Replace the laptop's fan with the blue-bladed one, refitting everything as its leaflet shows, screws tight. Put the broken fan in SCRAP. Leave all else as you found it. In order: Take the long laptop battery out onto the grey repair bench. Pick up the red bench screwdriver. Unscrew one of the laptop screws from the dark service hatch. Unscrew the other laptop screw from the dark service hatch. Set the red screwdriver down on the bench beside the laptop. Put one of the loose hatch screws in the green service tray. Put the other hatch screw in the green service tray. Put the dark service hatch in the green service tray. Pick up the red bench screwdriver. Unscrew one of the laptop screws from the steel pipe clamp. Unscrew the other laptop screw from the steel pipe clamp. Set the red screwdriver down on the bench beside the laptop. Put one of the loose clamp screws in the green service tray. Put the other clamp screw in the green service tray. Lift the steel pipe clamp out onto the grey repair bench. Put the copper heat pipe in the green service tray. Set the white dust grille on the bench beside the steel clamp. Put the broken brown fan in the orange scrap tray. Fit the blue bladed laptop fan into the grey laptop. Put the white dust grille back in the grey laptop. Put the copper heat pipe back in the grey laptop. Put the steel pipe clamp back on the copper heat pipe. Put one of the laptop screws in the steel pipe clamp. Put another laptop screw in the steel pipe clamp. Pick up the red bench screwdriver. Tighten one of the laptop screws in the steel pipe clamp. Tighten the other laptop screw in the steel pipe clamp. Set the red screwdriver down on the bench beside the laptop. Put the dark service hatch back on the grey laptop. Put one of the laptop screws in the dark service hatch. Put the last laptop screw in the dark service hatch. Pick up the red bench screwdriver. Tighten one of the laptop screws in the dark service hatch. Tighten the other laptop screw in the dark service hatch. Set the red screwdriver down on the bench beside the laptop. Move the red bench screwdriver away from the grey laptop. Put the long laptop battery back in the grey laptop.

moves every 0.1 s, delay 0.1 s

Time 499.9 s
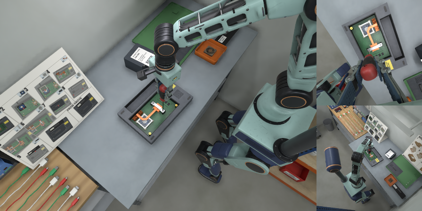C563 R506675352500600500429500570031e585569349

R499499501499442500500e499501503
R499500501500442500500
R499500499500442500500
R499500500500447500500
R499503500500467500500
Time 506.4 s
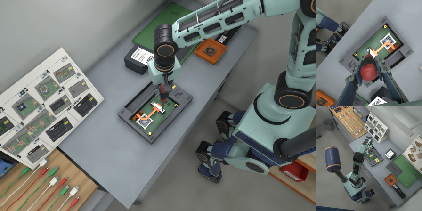C563 R505677352500600499403500474031e585569352

R501501500501557500500
R501501500501557500500
R500501499501557500500
R500501499501558500500
R500501499501557500500
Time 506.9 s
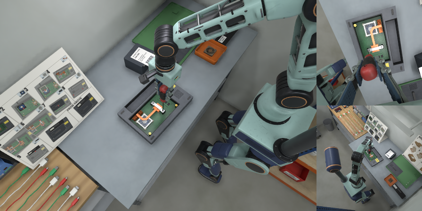C563 R506677351500600500432500574031e585569348

R500501500500557501500
R500501500501557501500
R499501499501557500500
R499501499501558500500
R499501500501558500500
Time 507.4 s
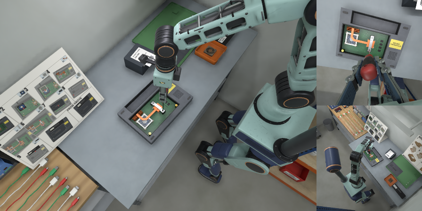C563 R506677351500600500533500594031e585569345

R499501500501558501500
R499501500501557500500
R499501500501557500500
R499501501501557500500
R499501501501558500500
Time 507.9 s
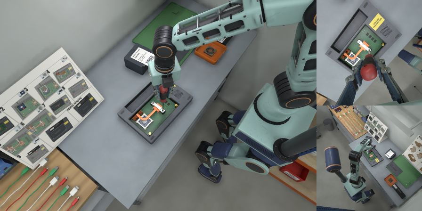C563 R505677351500600500599500515031e584569342

R499501501501559500500
R500501501501557500500e499501490
R500501501501553500500
R500501500501533500500
R500501500501512500500
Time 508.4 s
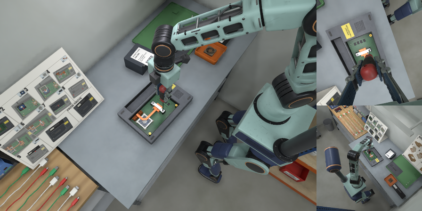C563 R505677351500600499561499421031e583569339

hold
hold
R500498500
R500495500500495500500
R500494500500475500500
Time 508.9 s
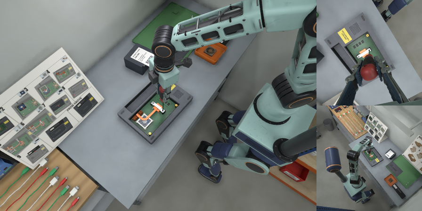C563 R505677351500600500553500415031e583569338

R500497499500454500500
R500500499500445500500
R501500499500443500500
R501499500499443500500
R501499500499443499500
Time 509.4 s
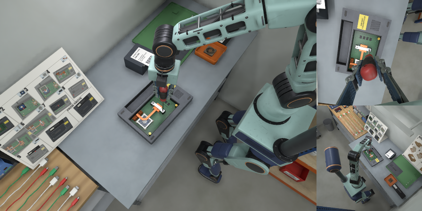C563 R505676350500600500599500488031e585569341

R501500500500443499500
R502501500500443500500
R502500501499443500500
R501499501499443500500
R500500501499443500500
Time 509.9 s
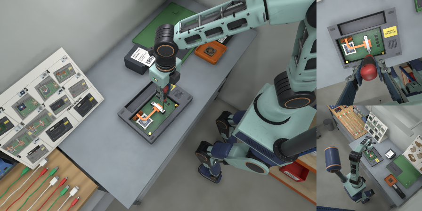C563 R506676351500600500557500582031e585569344

R500500501500443500500
R500500502500442500500
R500500501500442500500
R500500501500442500500
R500500501500443500500
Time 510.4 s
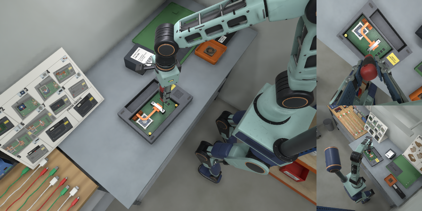C563 R506676351500600500455500589031e586569347

R499499501500442500500
R498499501500442500500
R499500501500443499500
R499500500499443499500
R499500500499443500500
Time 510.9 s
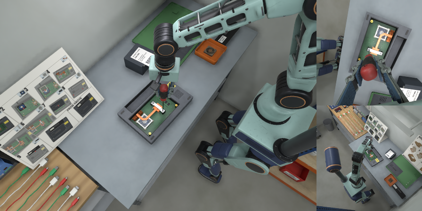C563 R505676352500600500400500502031e585569350

R499500500500446500500
R500500499500466500500
hold
R500500500
R500500500500500500500
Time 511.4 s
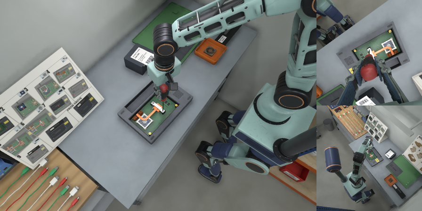C563 R505676352500600500418500443031e585569353

hold
R500503500
R500506500500505500500
R501505500500525500500
R501501500501545500500
R501501500501555500500
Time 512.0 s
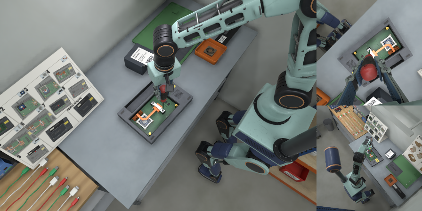C563 R505677352500600500406500465031e584570353

R501501500500557500500
R501501500500557500500
R501501499501558500500
R501501499501558500500
R501501499500557500500
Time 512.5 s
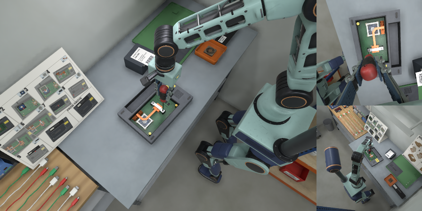C563 R506677351500600500425500566031e585569349

R500501499500557500500
R500501499501558500500
R500501499501558500500e499500490
R500501500500558500500
R499501499500559500500
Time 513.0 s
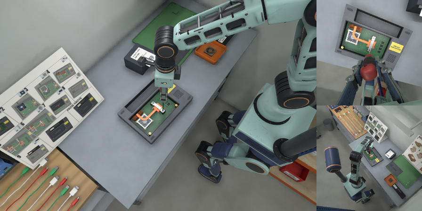C563 R506677351500600500522500597031e585569345

R499501499501558500500
R499501499501558500500
R499501500501555500500
R499501501500543500500
R500501501500529500500
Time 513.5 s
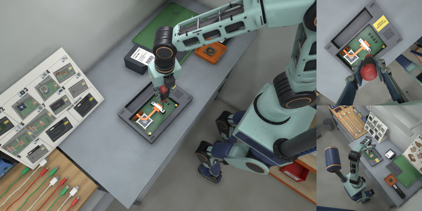C563 R505677350500600500595500532031e584569342

R500501500500522500500
R500501500501520500500
R500501500501520500500
R500501501500521500500
R500501501500520500500
